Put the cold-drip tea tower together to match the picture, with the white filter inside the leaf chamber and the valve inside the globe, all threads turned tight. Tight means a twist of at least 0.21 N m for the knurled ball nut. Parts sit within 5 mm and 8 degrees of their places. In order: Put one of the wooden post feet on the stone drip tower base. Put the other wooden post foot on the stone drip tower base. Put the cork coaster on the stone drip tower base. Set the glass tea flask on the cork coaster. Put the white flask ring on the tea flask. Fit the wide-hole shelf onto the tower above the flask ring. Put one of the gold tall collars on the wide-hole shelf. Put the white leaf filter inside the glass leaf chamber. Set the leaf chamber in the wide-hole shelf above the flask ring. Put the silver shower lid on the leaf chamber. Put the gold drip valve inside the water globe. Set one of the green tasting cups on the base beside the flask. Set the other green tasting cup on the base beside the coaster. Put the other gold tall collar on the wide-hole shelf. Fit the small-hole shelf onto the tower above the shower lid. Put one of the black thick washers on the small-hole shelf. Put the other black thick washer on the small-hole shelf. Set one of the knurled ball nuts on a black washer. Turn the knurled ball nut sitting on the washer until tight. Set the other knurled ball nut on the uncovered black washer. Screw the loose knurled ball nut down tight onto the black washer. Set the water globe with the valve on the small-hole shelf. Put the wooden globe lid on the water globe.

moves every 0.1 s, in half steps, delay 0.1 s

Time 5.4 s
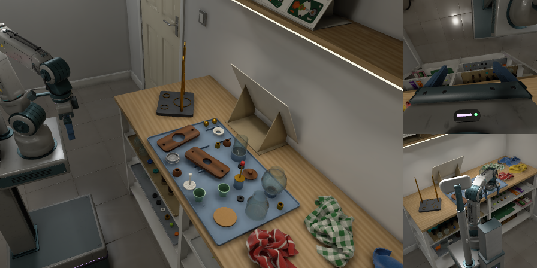C539 R394692478500600500456500590110e317623519

hold
R500496500
R500484500e500484500
R500468500e500466500
R500454500e500454500
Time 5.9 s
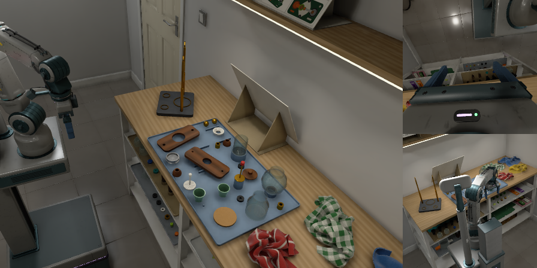C539 R394689478500600500456500590110e316622519

R500446500e500454500
R500446500e500456500
R500454500e500456500
R500458500e500456500
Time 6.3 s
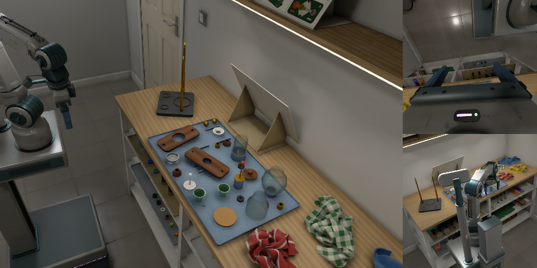C539 R394678478500600500456500590110e316612519

R500456500e500456500
R500456500e500456500
R500458500e500456500
R500458500e500456500
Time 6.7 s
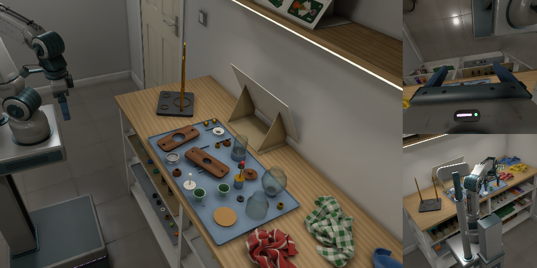C539 R394669478500600500456500590110e316603519

R500464500e501456498
R500478500e503464500
hold
hold
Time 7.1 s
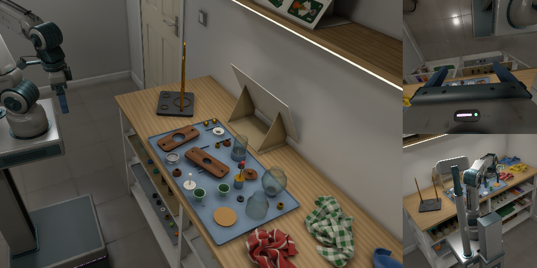C539 R394663478500600500456500590110e317595519

hold
hold
hold
B500500498
B498500492
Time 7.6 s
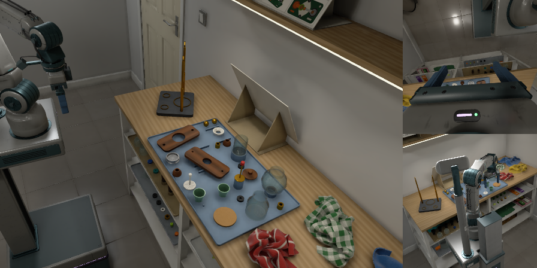C539 R394663478500600500456500590110e317594519

B496500481
B494500469
B493500458
B491500449
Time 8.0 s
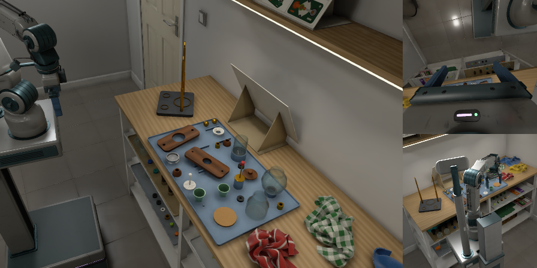C539 R390663472500600500462500592110e316594519

B489501440
R498500499 B487501433
B486501427
R498500499 B485501423
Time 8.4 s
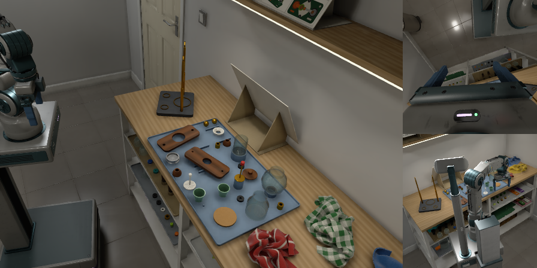C539 R377663459500600500478500598110e312594517

B484501418
B484501415
B484501414
B484501415
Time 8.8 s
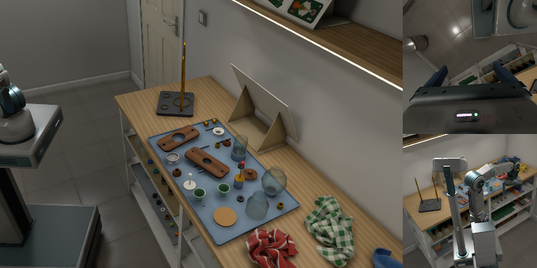C539 R355663444500600500501500600110e306594516

B484501417
R500498500 B485501420
B486501425
B487501431
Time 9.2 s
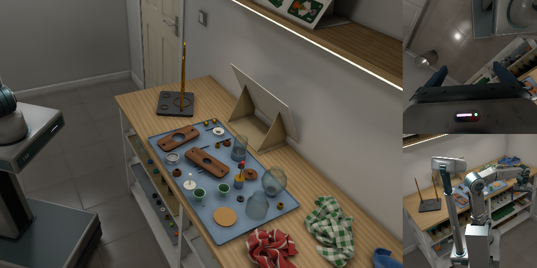C539 R332663435500600500525500597110e301594517

B488501439
B490501448
B492501457
B494501467
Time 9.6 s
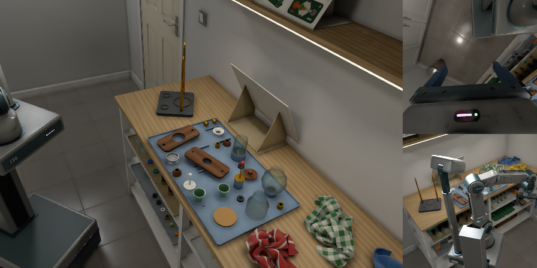C539 R313663432500600500541500591110e296594518

R503500500 B495501478
B497500489
B503500495
B514500493
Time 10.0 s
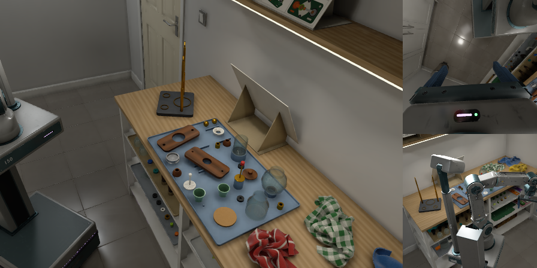C539 R307663432500600500546500589110e295594519

B528500485
B541499474
B552499466
B560498463
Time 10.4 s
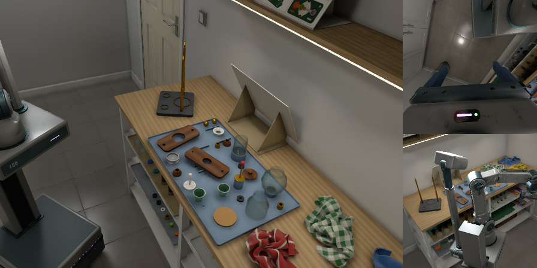C539 R314663426500600500550500587110e303594514

B565498462
B566498460
B564498462
B559498464
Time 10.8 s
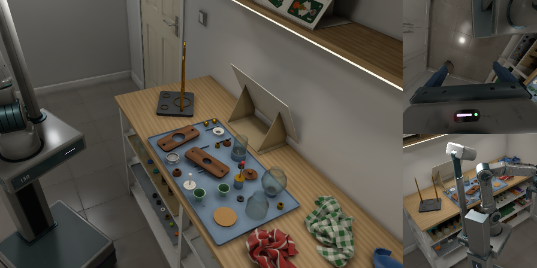C539 R328663410500600500559500581110e325594500

B551498469
B541499476
B528499485
B514499493
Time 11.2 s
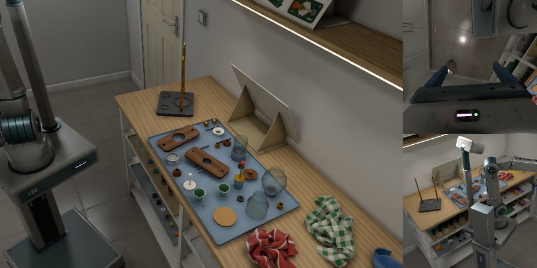C539 R336663397500600500565500576110e343594486

hold
hold
hold
hold
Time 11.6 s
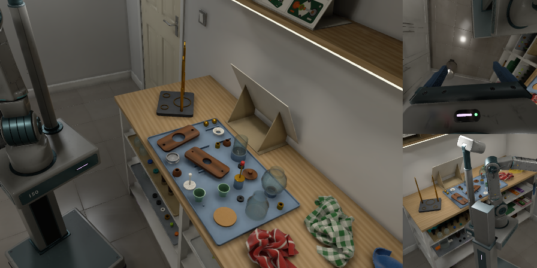C539 R336663397500600500566500575110e345594484

hold
hold
B500500500
B501500502
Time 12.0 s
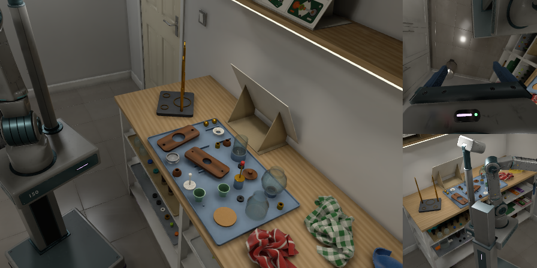C539 R337663397500600500566500575110e345594484

B503500508
B507500518
B511500528
B514500537
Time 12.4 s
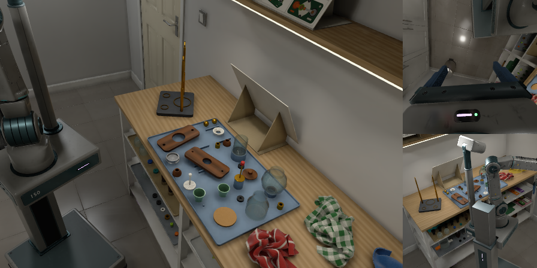C539 R340663395500600500564500577110e346594483

R503500500 B517501545
B519501552
B522501558
B525502564
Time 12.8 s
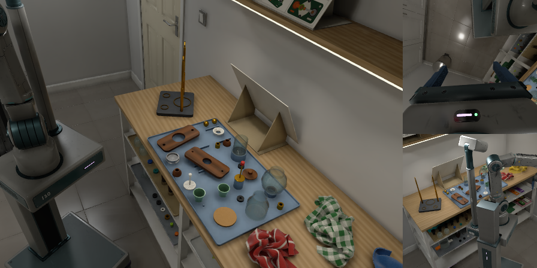C539 R357663391500600500554500584110e351594479

B527502571
R503500500 B529502577
B530503580
B532503584
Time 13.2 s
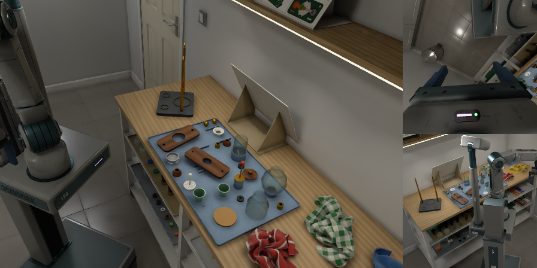C539 R384663389500600500536500593110e360594475

B533503586
B534503586
B534503588
B534503588
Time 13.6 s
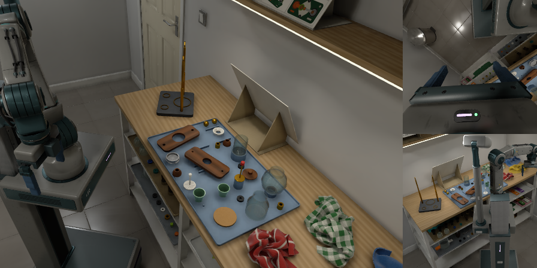C539 R417663394500600500511500599110e373594471

B534503586
B533503585
B532503582
B531503578
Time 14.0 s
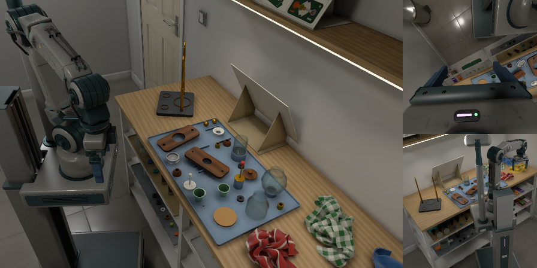C539 R448663408500600500486500599110e386594471

B530503573
B528503568
B525502562
B522502555
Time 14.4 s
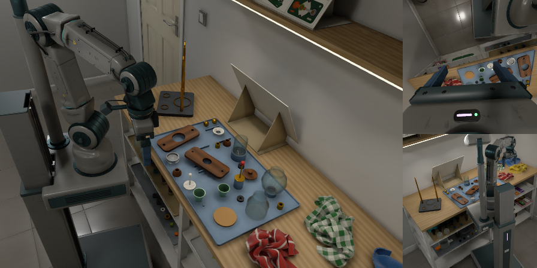C539 R472663425500600500466500594110e398594474

R498500499 B519502549
B517502544
B514501535
B511501527
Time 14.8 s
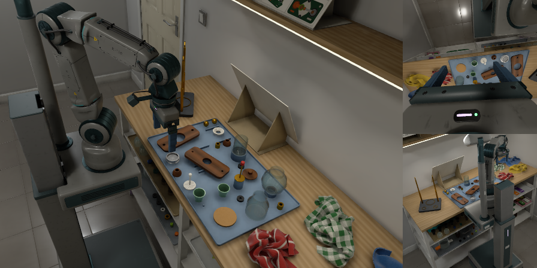C539 R484663439500600500453500588110e405594477

B507501519
B504501513
R498500499
hold
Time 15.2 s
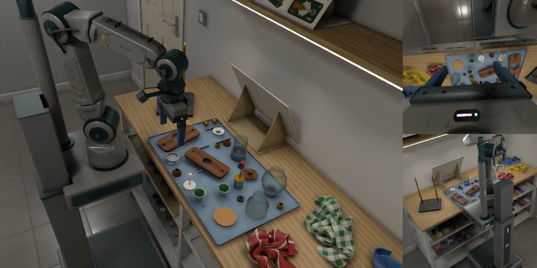C539 R488663444500600500449500586110e408594478

hold
hold
hold
R500512507498500503460 B500500500
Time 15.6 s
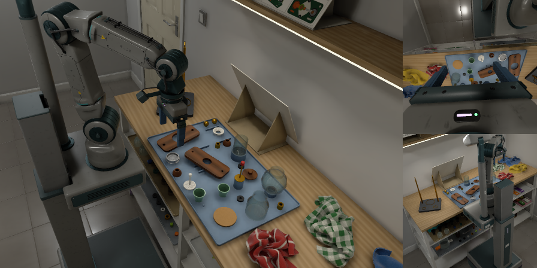C539 R488663444500600500449500586110e408594478

R501530518497500508460
R503558535495500514460
R503580548491500518480
R503598558487500520500
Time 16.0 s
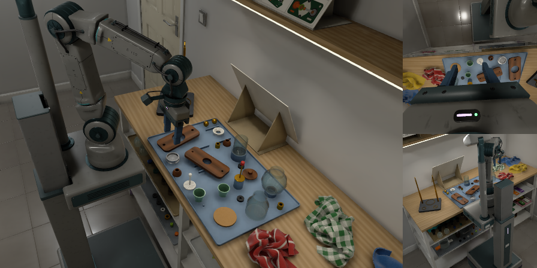C539 R488672448494600497449499586050e410594479

R504604564486502522500
R504608566486502525500
R503608565486500525500
R503608565486500525500
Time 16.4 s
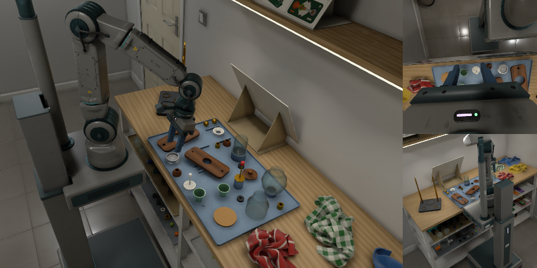C539 R489694462477596487450500586050e424593481

R503608565487500523500
R506608565487502523500
R506608565487502523500
R504608566487500523500
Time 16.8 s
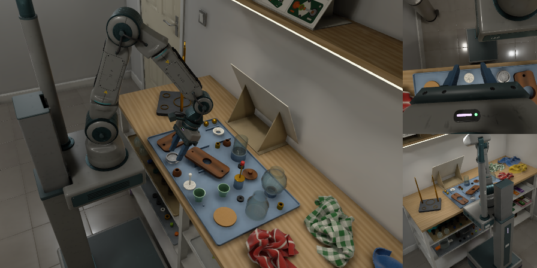C539 R489716475461589477450500587050e450597487

R503606565487500523500
R504600561487500523500
R503592555490502520500
R503568542492502514500
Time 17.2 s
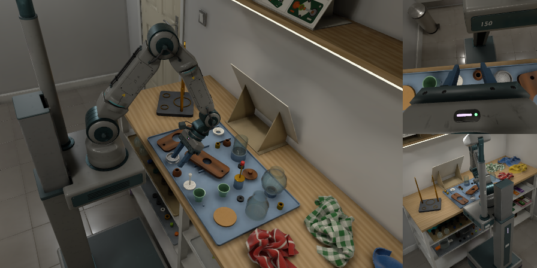C539 R490738488446578469450500587050e476612500

R502542527495500509500
R500518513
hold
hold
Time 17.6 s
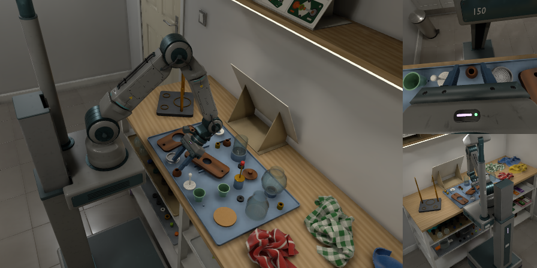C539 R490746493442574467450500587050e487623506

hold
hold
R498514499
R496530499
R494548501
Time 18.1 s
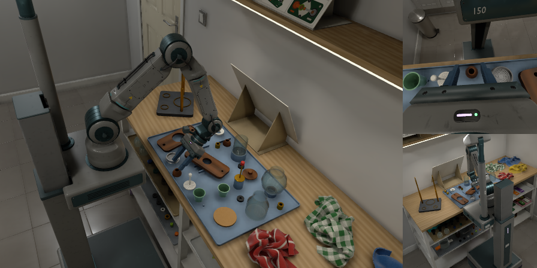C539 R490746493442574467450500587050e487623506

R497554500
R500546500
R500530500
R498514499
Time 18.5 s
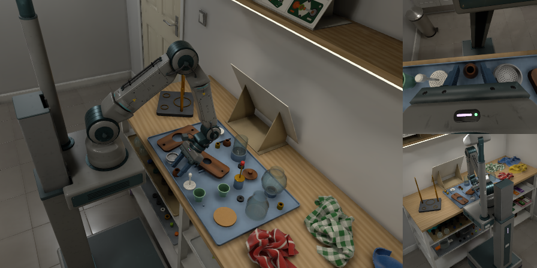C539 R489756493442574467451500587050e493630509

hold
R500500500
hold
R500500500500500500494
hold
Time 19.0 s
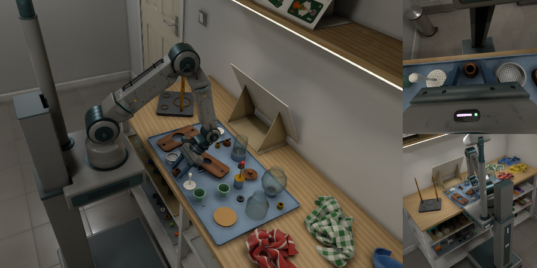C539 R489758493442574467451500587050e494632509

R500500500500500500494
hold
R500500500500500500494
hold
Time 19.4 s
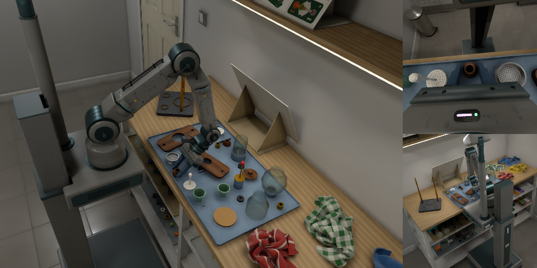C539 R489758493442574467451500587040e494632509

R500498500
R500482500
R499462502
R497436510500494500500
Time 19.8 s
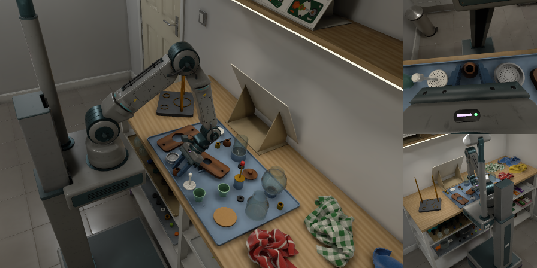C539 R489756493442574467451500587039e493631509

R495418524500484500500
R490420553500464500500
R482434582499446502500
R479442605499434502500
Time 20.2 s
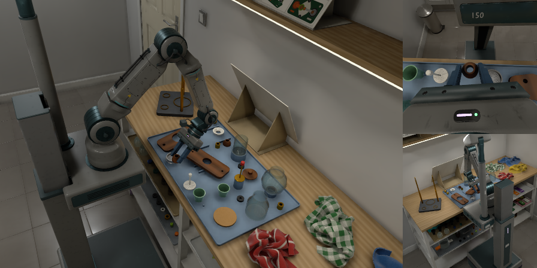C539 R488741500449575458436500577039e482620510

R481442614500428500500
R479440615500426500500
R478440617500426500500
R480440618500426500500
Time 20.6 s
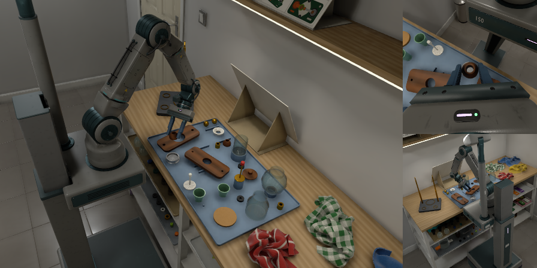C539 R483728524476574438406500535039e466613521

R480442618500424500500
R480442618500424500500
R480442618500426500500
R480440618500426500500
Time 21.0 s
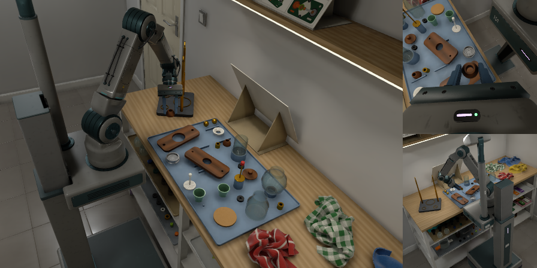C539 R479716549512574434402500481039e453610527

R480440618500426500500
R481440619500424500500
R484442622500424500500
R489442623500424500500
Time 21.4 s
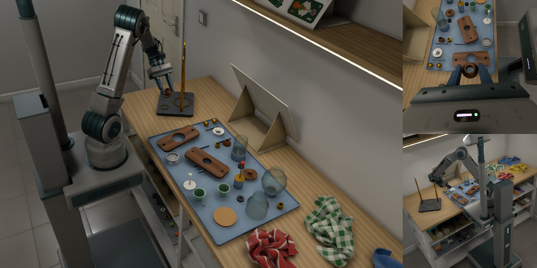C539 R474704574544574450425500434039e445609531

R496440623501424498500
R504440622501424498500
R512440623500424500500
R522442623500424500500
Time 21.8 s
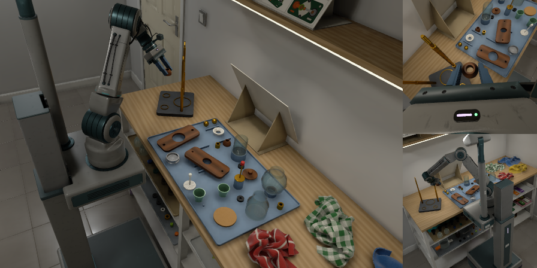C539 R473691599564574480470500404039e440609532

R529442623502424501500
R530442622502422501500
R533442618503424500500
R531446610503430500500
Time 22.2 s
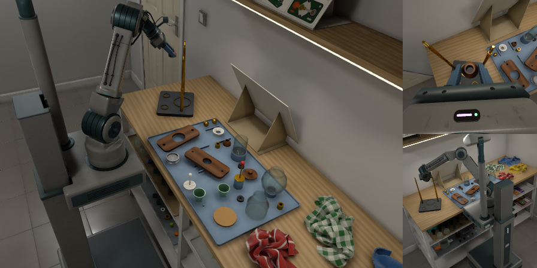C539 R478679625565575516525499403039e442609531

R528454598502438501500
R522466573502454501500
R516478548502470501500
R509486527502482501500
